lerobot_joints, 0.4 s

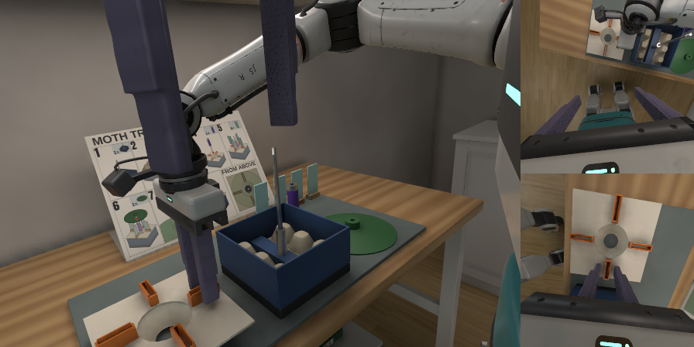R joints 106 27 -119 95 -76 68 -8, 474 -128 67, 0 0 -100, 94 -35 0, 32. L joints 124 8 -82 96 -55 97 -86, 303 -35 328, 0 0 -100, 0 -100 0, 128. Torso joints 338. Camera 169 149 364, 52 -80 -30, -85 -52 -10
{"right_j1.pos": 106.2, "right_j2.pos": 27.0, "right_j3.pos": -118.6, "right_j4.pos": 95.2, "right_j5.pos": -76.5, "right_j6.pos": 68.2, "right_j7.pos": -7.9, "right_grip.pos": 25, "left_j1.pos": 123.8, "left_j2.pos": 7.5, "left_j3.pos": -81.7, "left_j4.pos": 96.3, "left_j5.pos": -55.0, "left_j6.pos": 97.3, "left_j7.pos": -86.2, "left_grip.pos": 100, "t1.pos": 337.7}

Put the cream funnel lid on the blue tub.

{"right_j1.pos": 105.6, "right_j2.pos": 26.9, "right_j3.pos": -118.9, "right_j4.pos": 95.1, "right_j5.pos": -77.0, "right_j6.pos": 67.7, "right_j7.pos": -7.7, "right_grip.pos": 0, "left_j1.pos": 123.8, "left_j2.pos": 7.5, "left_j3.pos": -81.7, "left_j4.pos": 96.3, "left_j5.pos": -55.0, "left_j6.pos": 97.3, "left_j7.pos": -86.2, "left_grip.pos": 100, "t1.pos": 337.7}
